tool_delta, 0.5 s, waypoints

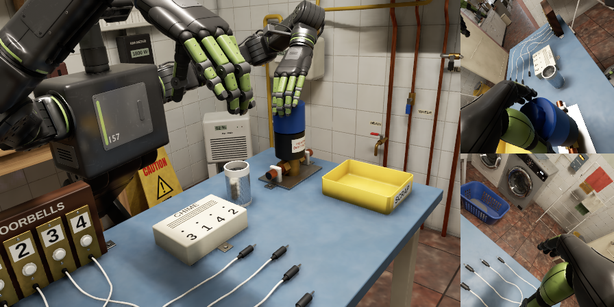R -38 108 466, 0 100 0, 80 0 -60, 96, tips 15 -12 123, 21 106 124, 4 106 125, -13 107 122, -28 104 102. L 120 240 878, -1 100 0, 53 1 85, 96, tips 15 10 123, 21 -104 125, 4 -105 126, -13 -105 122, -28 -104 103. Base. Camera 430, -3 38 93, 100 9 0

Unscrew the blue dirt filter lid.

R500500500 L500499501500500500466t500465505i500512502m500511500r500514500l500511506 B501500500
